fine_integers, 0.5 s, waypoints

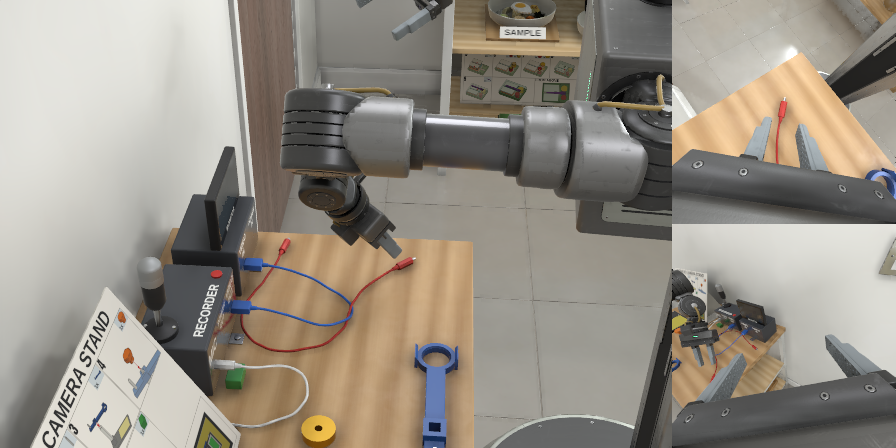R 475 -347 314, 73 57 -38, 66 -74 15, 110. L 415 2 71, -39 -39 -83, -72 70 1, 35. Camera 241 1253 1042, 16 -79 -59, -98 -18 -2
47514,-34686,31407,-21982,-9683,-15606,11000,41469,171,7104,10110,-23779,2932,3474

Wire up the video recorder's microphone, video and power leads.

47536,-34672,31390,-21993,-9674,-15608,11000,39115,-2569,1812,10040,-23765,3057,3474
